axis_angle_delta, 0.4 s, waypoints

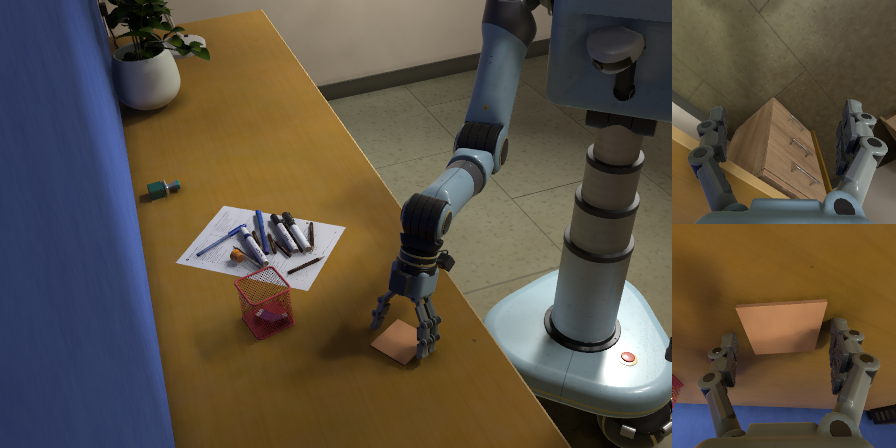R 676 -236 9, 36 -6 -93, 25 97 4, 90. L 613 241 82, -5 0 -100, 0 100 0, 104. Camera 1462 111 914, -69 -40 -60, -45 89 -7

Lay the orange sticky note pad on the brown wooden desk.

right position: -0.4 0.0 2.1; rotation: -0.96 0.16 -0.22 0.1; gripper: 9.1
left position: 0.0 0.0 0.0
